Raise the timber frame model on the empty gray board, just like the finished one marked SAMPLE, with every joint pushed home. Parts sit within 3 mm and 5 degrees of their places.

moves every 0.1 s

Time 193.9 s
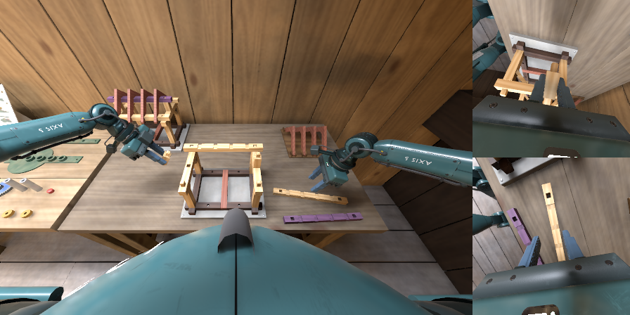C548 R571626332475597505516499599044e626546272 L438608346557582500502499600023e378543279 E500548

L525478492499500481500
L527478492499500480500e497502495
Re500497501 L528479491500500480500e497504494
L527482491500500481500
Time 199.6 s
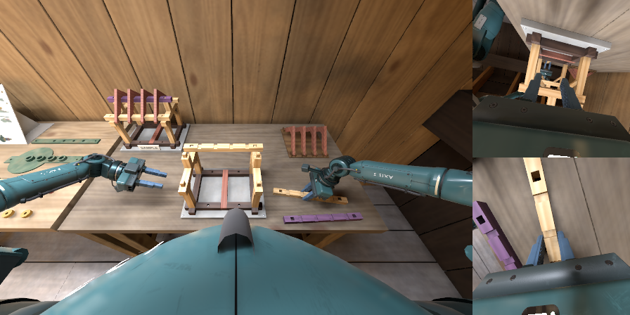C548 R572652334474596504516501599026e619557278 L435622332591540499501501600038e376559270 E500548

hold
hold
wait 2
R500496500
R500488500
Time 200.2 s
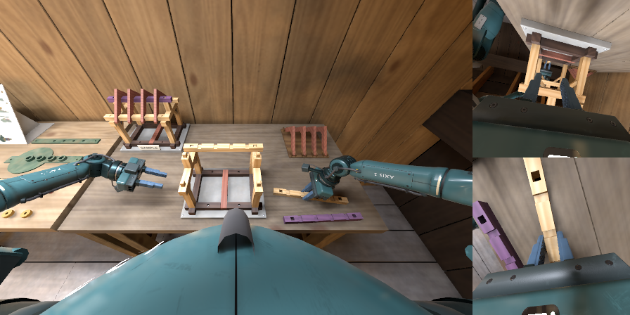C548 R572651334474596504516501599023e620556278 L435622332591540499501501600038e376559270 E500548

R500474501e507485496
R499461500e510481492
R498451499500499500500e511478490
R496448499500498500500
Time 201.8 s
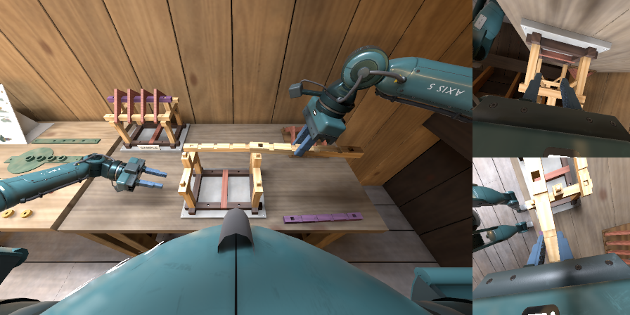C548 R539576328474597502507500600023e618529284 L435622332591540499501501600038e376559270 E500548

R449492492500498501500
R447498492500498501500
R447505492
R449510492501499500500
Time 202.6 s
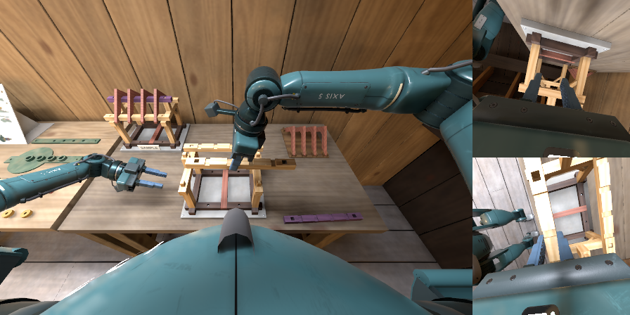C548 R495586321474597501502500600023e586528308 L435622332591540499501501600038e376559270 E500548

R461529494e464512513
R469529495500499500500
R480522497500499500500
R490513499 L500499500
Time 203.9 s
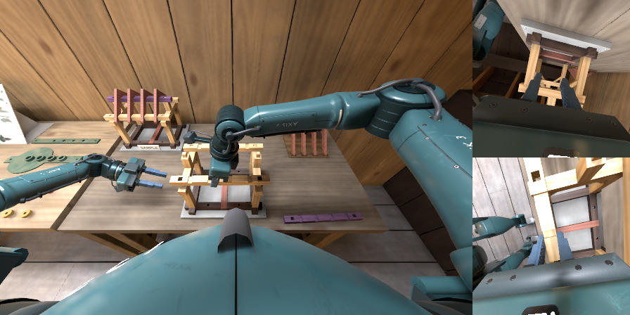C548 R482602319473596500500500600023e571537313 L435622332591540499501501600038e376559270 E500548

R500512500
R500510500
R500507500
hold
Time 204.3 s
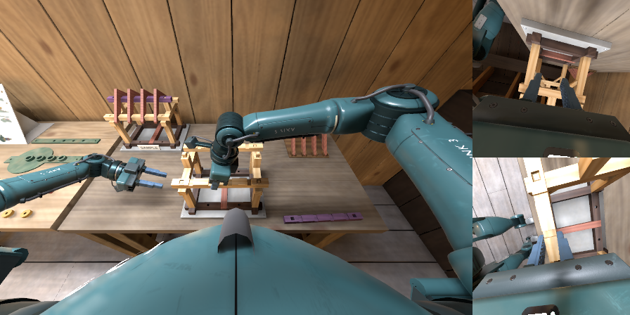C548 R482605319473596500500500600023e571539313 L435622332591540499501501600038e376559270 E500548

R501503500500500500500
hold
hold
R500502500500500500515
R500500500
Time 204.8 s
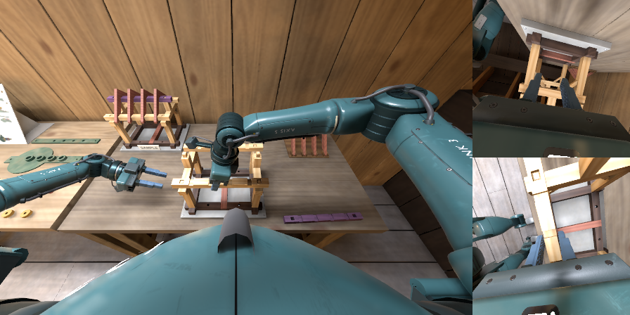C548 R482606319474596500500500600028e571539313 L435622332591540499501501600038e376559270 E500548

hold
hold
hold
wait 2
R501495500
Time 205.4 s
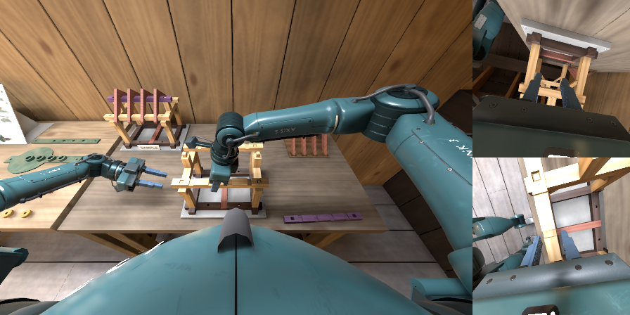C548 R482605319473596500500500600038e571539313 L435622332591540499501501600038e376559270 E500548

R502488500
R503478500
R506471499
R514475498500500499500
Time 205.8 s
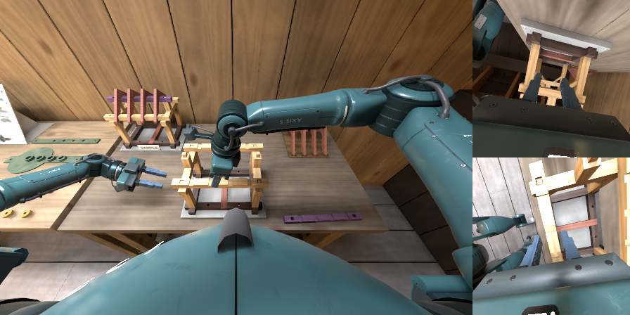C548 R484597319473596500500500600038e573534313 L435622332591540499501501600038e376559270 E500548

R524482498500500498506
R537490497500500497500
R548496495500499497500
R554500494500499497500
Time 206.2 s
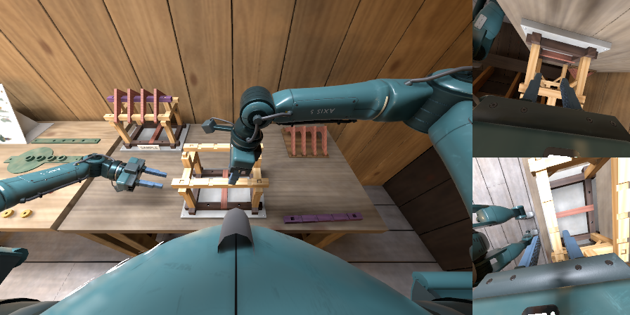C548 R496591318476597500500500600044e587531308 L435622332592540499501501600038e376559270 E500548

R554504494500499496500e543495478
R554507494500499496500e541499475
R554510494499500496500e540503472
R554513494499500496500
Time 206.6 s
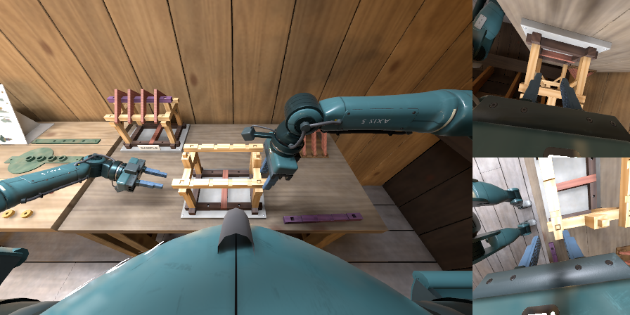C548 R523594315482598500499499600044e606531297 L435622332591540499501501600038e376560270 E500548

R554514494500499496500
R553517494500499496500
R552520494500500495500
R550522495500500495500
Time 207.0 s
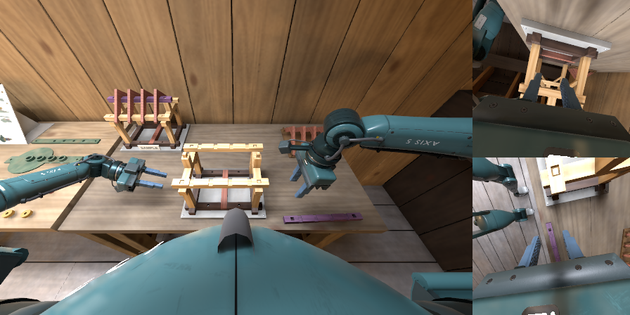C548 R546602312487599500498499600044e621535281 L435622332591540499501501600038e376559270 E500548

R548526495500499496500
R545530495500499496500
R543534495500499496500
R539538497500500496500e508507481
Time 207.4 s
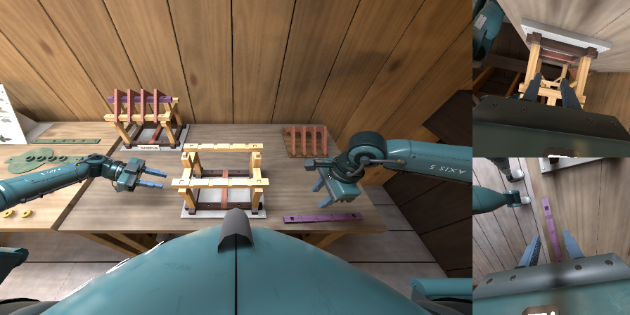C548 R566615310493600500496499600044e629539267 L435622332591540499501501600038e376559270 E500548

R533542497500500496500e504505490
R524543498500500496500
R516542498500500497500
R508531499501499498500
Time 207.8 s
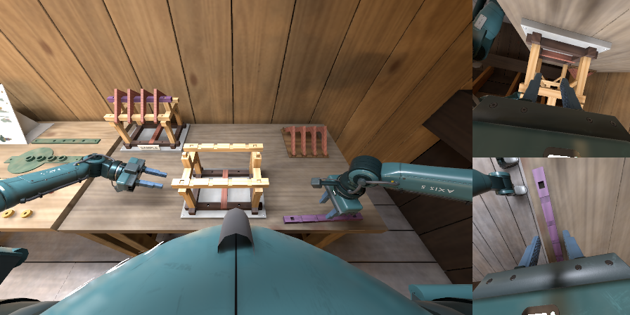C548 R577633309498600500496500600044e629543266 L435622332591540499501501600038e376559270 E500548

R503518500
R500507501500500499500
R500502500
hold
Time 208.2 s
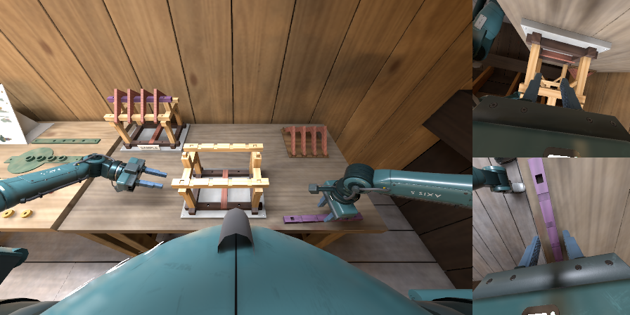C548 R578638309500600500495500600044e628544267 L435622332591540499501501600038e376559270 E500548

hold
R500507500
R500515501
R500524501
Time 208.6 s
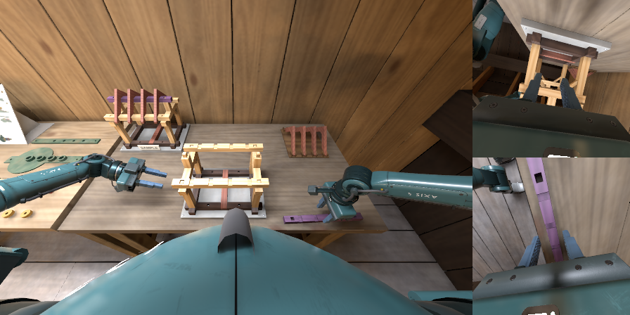C548 R578641309500600500496500600044e627545268 L435622332591540499501501600038e376559270 E500548

R500529500
R500526499500501500500
R500519500500501500460
R499511501500500500460
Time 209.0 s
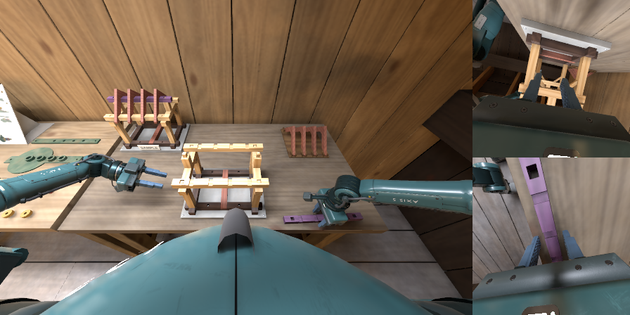C548 R578652309500600500497500600042e625550272 L435622332591540499501501600038e376559270 E500548

R500504500501500500460
R500501500501500500467
R500500500500500500500
R500500500
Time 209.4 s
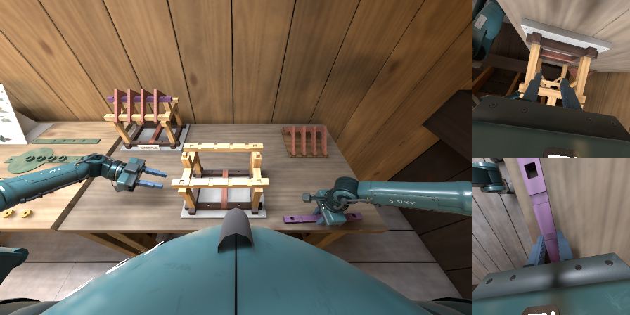C548 R578653309500600500496500600024e625551273 L435622332591540499501501600038e376559270 E500548

hold
hold
hold
R500493500
R500483500
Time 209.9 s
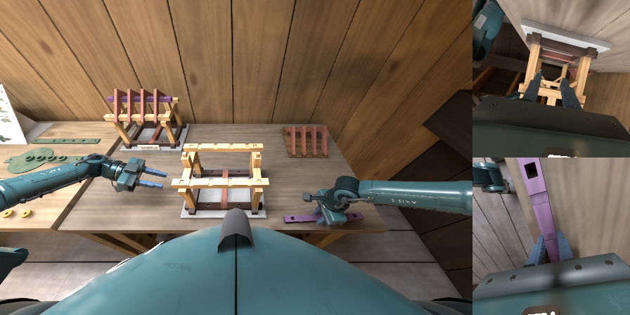C548 R578652309500600500496500600024e625550272 L435622332591540499501501600038e376559270 E500548

R500469500
R499457500
R499450500e510479484
R499447500
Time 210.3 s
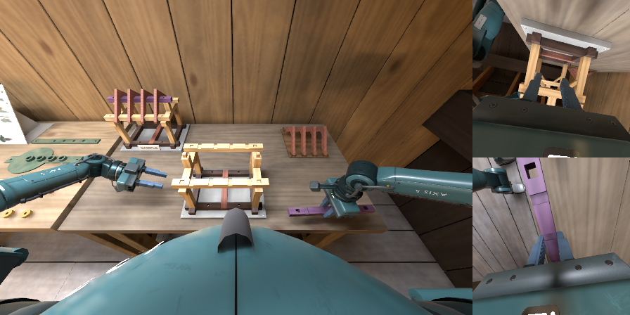C548 R578632309500600501496499600024e629544266 L435622332591540499501501600038e376559270 E500548

R495447502
R489448503
R481451506
R474455508500501500500
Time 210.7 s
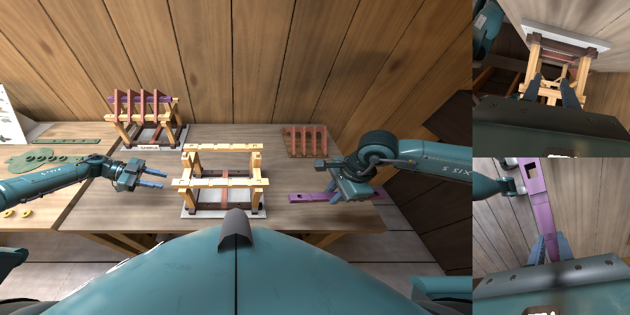C548 R572610311500600501497499600024e630538264 L435622332591540499501501600038e376559270 E500548

R468459510e487486527
R464463512e483483534 Le499497500
R461466513
R458469513500501500500
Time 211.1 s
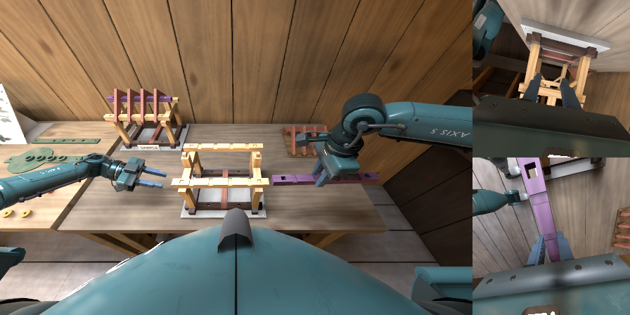C548 R558595315500600501497499600024e623531277 L435622332591540499501500600038e376558271 E500548

R455472514
R454475515
R453478515
R452480515e460484532
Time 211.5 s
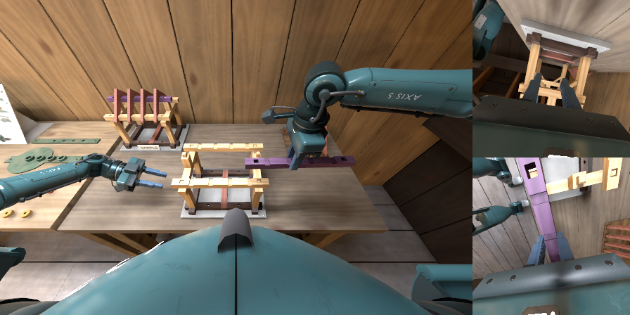C548 R538584322500600500498500600024e608525294 L435622332591540499501501600038e376559271 E500548

R451482515501501500500e457484529
R451484516e455488526
R450487516e453492523
R449490516e451494520
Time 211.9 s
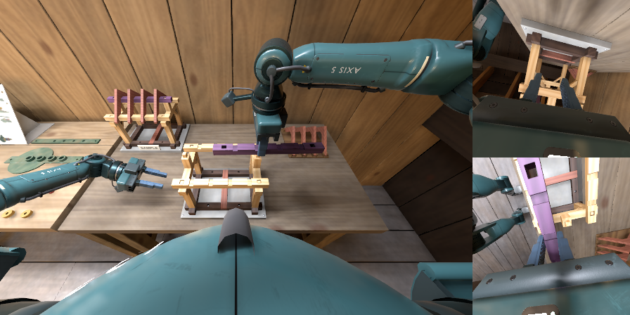C548 R516577328500600500499500600024e588520306 L435622332591540499501501600038e376559271 E500548

R449494516e451497516
R449498516e450500513
R452505515e450503510
R456511515501501501500
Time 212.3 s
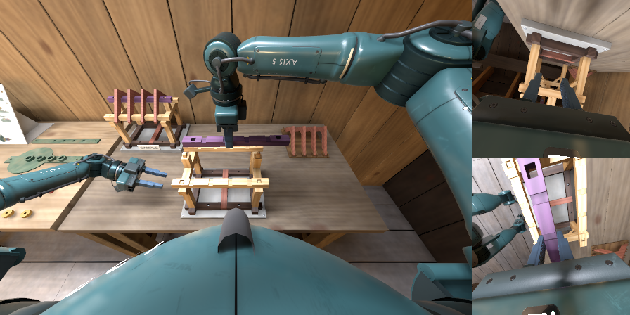C548 R492577336500600500499500600024e566519312 L435622332591540499501501600038e376559271 E500548

R465518512
R477521508
R488519505
R496514502
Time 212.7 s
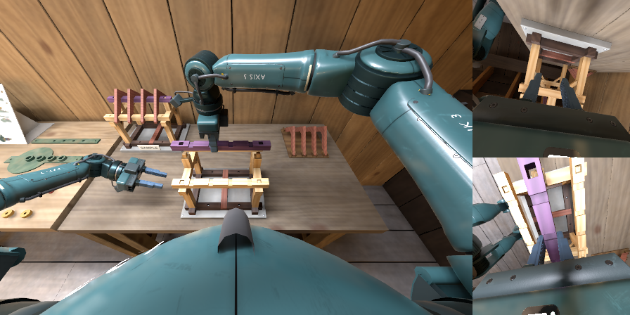C548 R483585338500600501500499600024e555524313 L435622332591540499501501600038e376559271 E500548

R499508501
hold
hold
hold
R500503500499500499500
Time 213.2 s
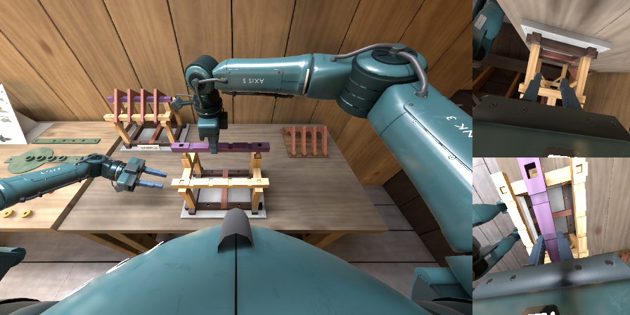C548 R483587339500600501500499600024e554525313 L435622332591540499501501600038e376559271 E500548

R499507500
R499510499499501500500
R500511499
R500512500
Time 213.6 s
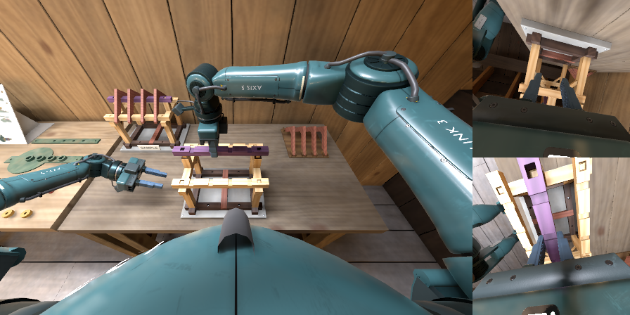C548 R482591339500600500501500600024e553528314 L435622332591540499501501600038e376559271 E500548

R500513500
R500510500
R500506500
R500503500
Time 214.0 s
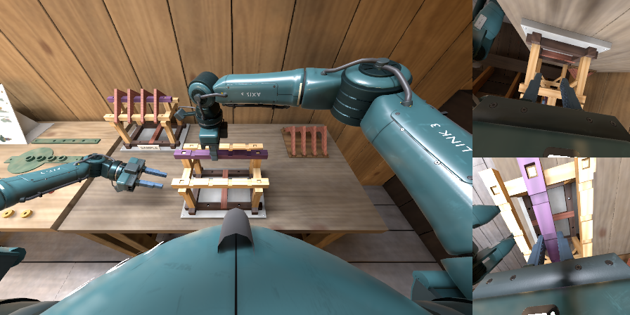C548 R482594339500600500501500600024e553530314 L435622332591540499501501600038e376559271 E500548

hold
hold
R500502500499500500514
R500500500
hold
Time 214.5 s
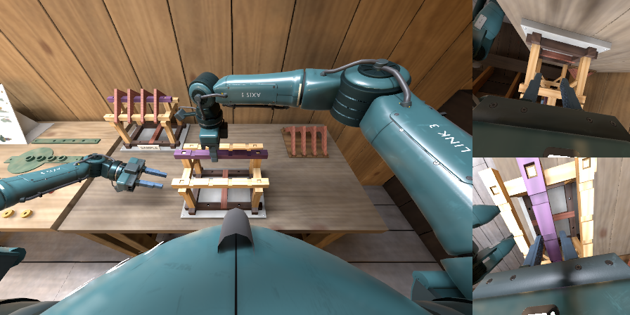C548 R482595339500600499501501600037e553530314 L435622332591540499501501600038e376559271 E500548

hold
hold
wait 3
R500496499
R500490500
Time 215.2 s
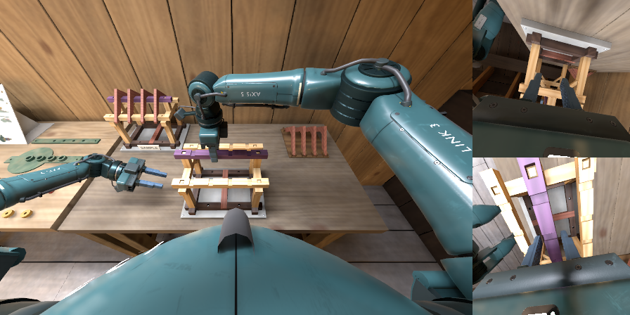C548 R482594339500600499501501600038e553530314 L435622332591540499501501600038e376559271 E500548

R500479500
R500470500
R500469500
R500472501500500500494
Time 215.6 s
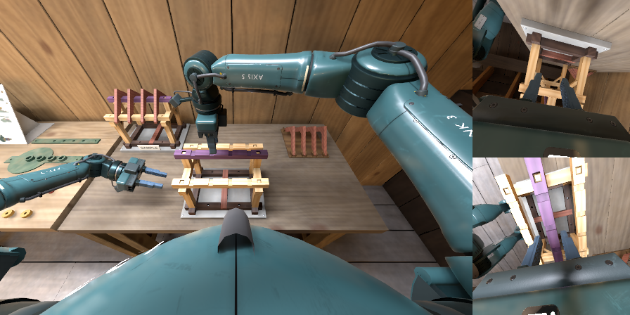C548 R482584339500600499501501600038e553524313 L435622332591540499501501600038e376559271 E500548

R500478500
R500485500
R500495500
R500501500
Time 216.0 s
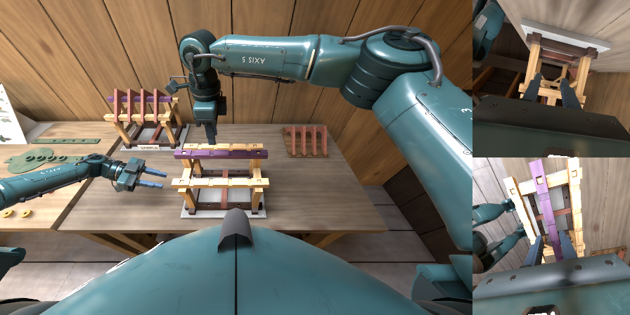C548 R482576339499600499501501600032e553521313 L435622332591540499501501600038e376559271 E500548

R500503500
hold
hold
hold
B500499503
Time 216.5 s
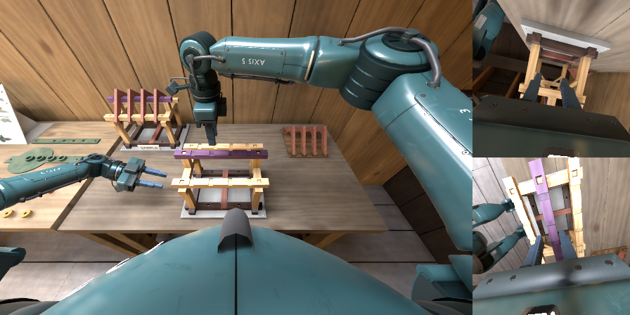C548 R482577339500600499501501600032e553521313 L435622332591540499501501600038e376559271 E500548

B500494511
B501488522
B501481534
B501476545
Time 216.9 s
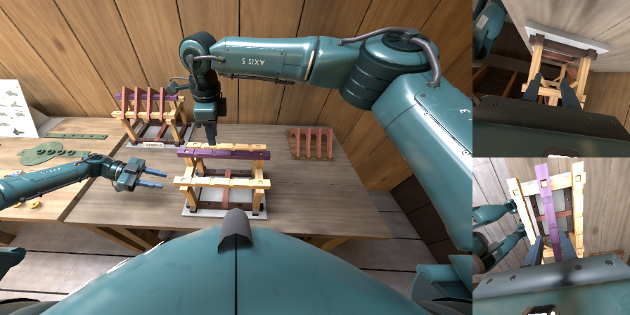C548 R482577339500600499501501600032e553521313 L435622332591540499501501600038e376559271 E500548

B502471554
B502468560
B502467563
B502466565
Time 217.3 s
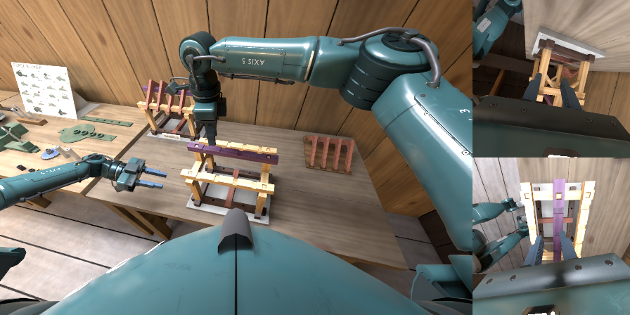C548 R482577339500600499501501600032e553521313 L435622332591540499501501600038e376559271 E500548

B503466564
B503467562
B502471555
B501475548
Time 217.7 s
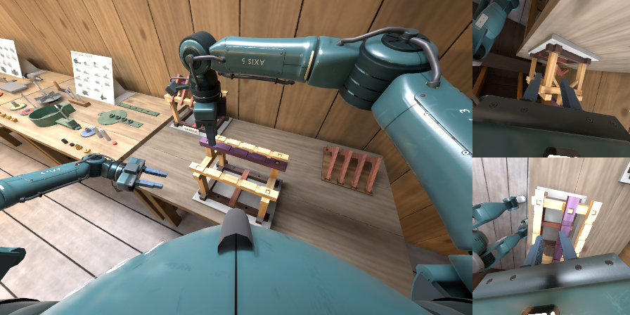C548 R482577339500600499501501600032e553521313 L434622332591540499501501600038e376559271 E500548

B501479540
B501484530
B500491518
hold
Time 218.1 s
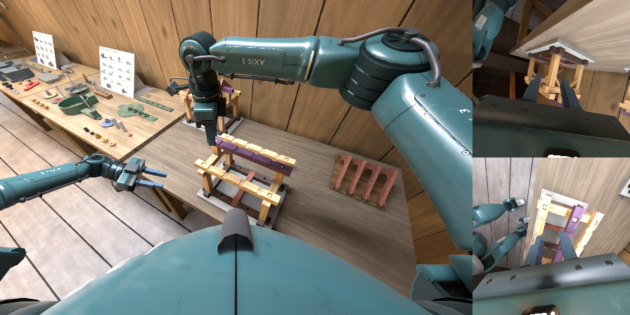C548 R482577339500600499501501600032e553521313 L434622332591541499501501600038e376559271 E500548

hold
hold
hold
hold
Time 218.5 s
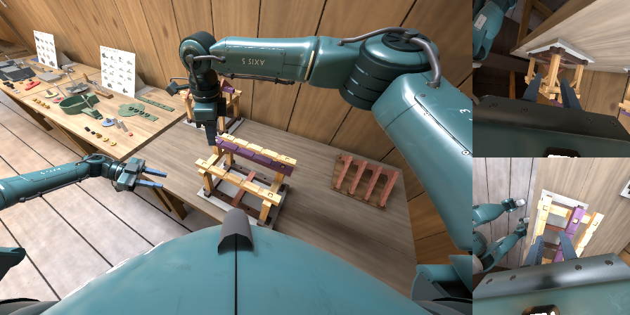C548 R482577339500600499501501600032e553521313 L435622332591540499501501600038e376559271 E500548

hold
hold
E488500
E462500
E432500
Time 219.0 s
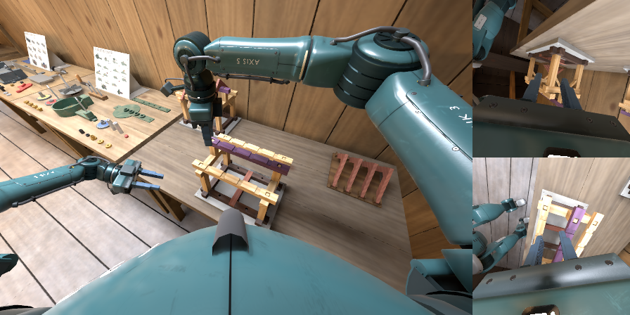C548 R477577338500600499496501600032e549521315 L430622329591540503496501600038e374559265 E497548

E413500
E416500
E440500
hold
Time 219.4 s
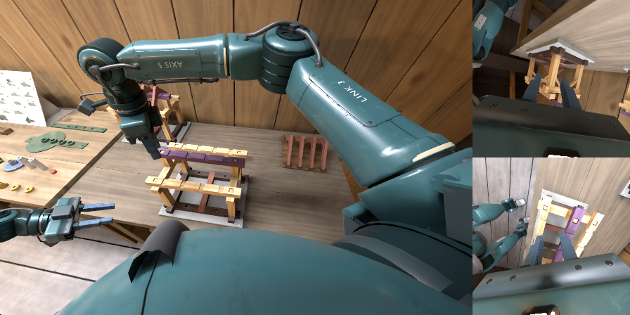C548 R443577324500600499462501593032e518521327 L401622300585540534463501593038e371559221 E477548

hold
hold
hold
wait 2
R503497501500502500500
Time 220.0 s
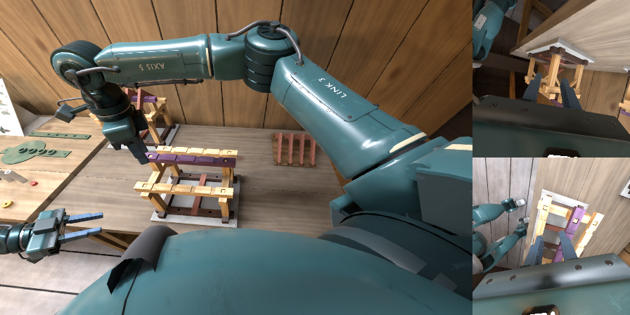C548 R439577321500600499458501591032e514521328 L398622295583540538459501591038e371559215 E475548

R507494503500504500500
R516493508501506500500
R526494512502509500500
R537498517502513500500
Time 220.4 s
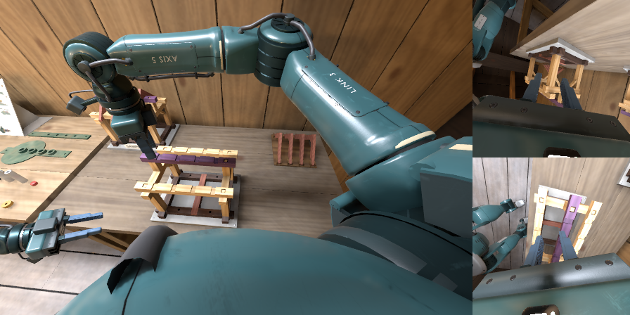C548 R446574324500600501467499594032e521519331 L398622295583540538459501591038e371559215 E475548

R544502520502516500500
R547504522502517500500
R548506522502518500500
R547508522502517500500
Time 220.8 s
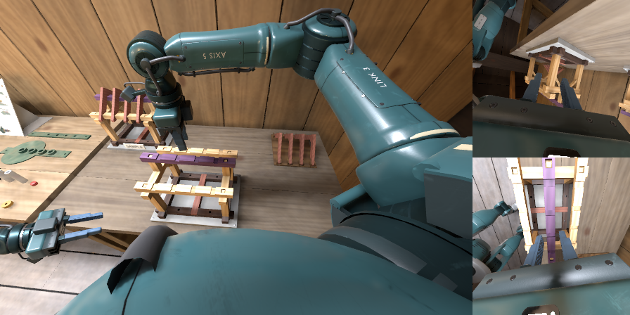C548 R463575332500600503488497599032e541519336 L398622295583540538459501591038e371559215 E475548

R548509522502517500500
R547510522502517500500
R547510521502517500500e544504497
R547511522502517501500e543504494
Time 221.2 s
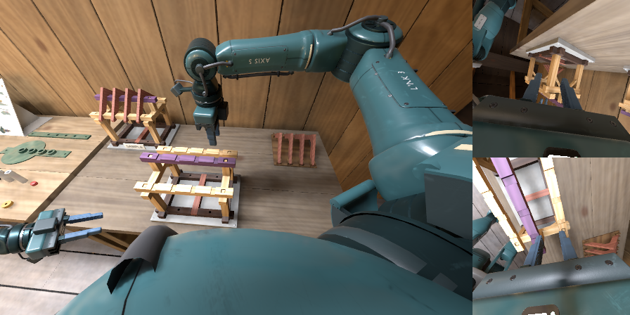C548 R486580343501600507518493598032e561521336 L398622295583540538459501591038e371559215 E475548

R547511522502517501500e544504491
R547511521502517501500
R546511521503518501500
R546512522503517501500
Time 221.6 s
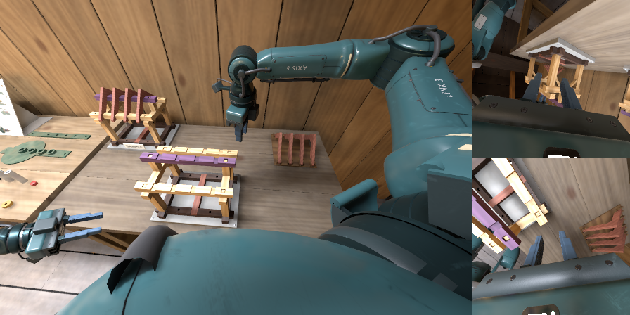C548 R504584352500600510540491591032e580524331 L398622295583540538459501591038e371559215 E475548

R547513522502517501500
R547513522502517502500
R546513522503517502500
R546513522503517502500
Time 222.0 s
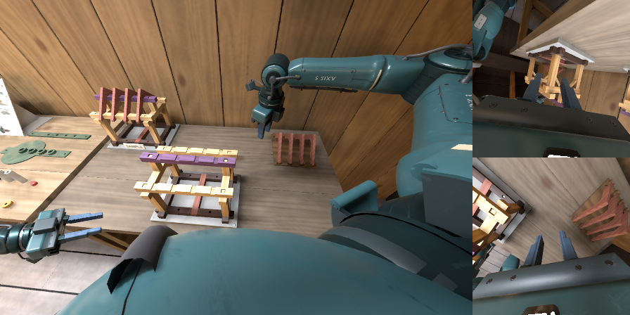C548 R524590361501599513562489578032e595529323 L398622295583540538459501591038e371559215 E475548

R546514522502517502500
R546514522502517502500e523506481
R546514522503518502500e519505483
R545514522503517503500e517507484
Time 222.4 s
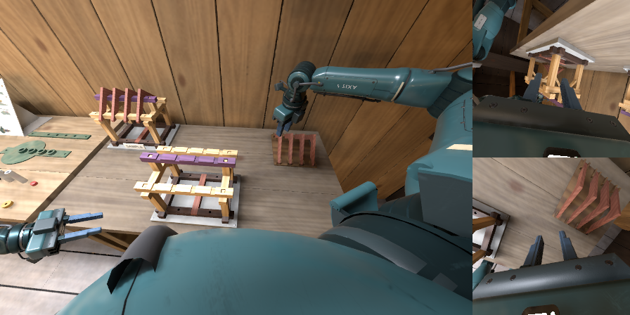C548 R547596372501599517582489556032e604532315 L398622295583540538459501591038e371559215 E475548

R546515522503517503500e514506485
R545515522503517503500
R544515522503517503500
R545517522502517503500
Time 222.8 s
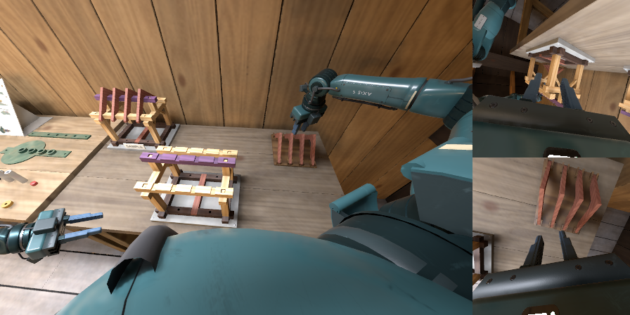C548 R567603382501598520594492532032e609535310 L398622295583540538459501591038e371559215 E475548

R545517522503517503500
R544517522503516503500
R543518522503516503500
R539519521503515503500
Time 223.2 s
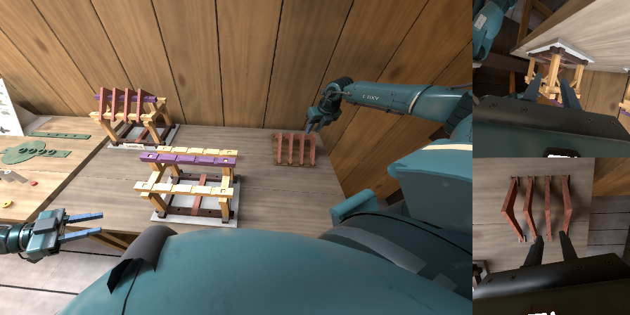C548 R586611391502597523600496507032e610537310 L398622295583540538459501591038e371559215 E475548

R534519518503514503500
R522515513502510502500
R511510507501506501500
R504505503
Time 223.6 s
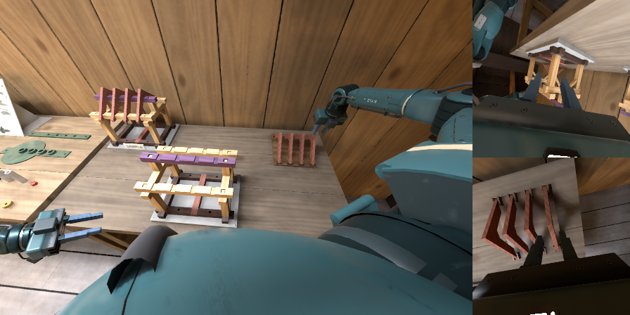C548 R597618397502597525600500492032e607539313 L398622295583540538459501591038e371559215 E475548

hold
hold
hold
hold
R499508504500500501500
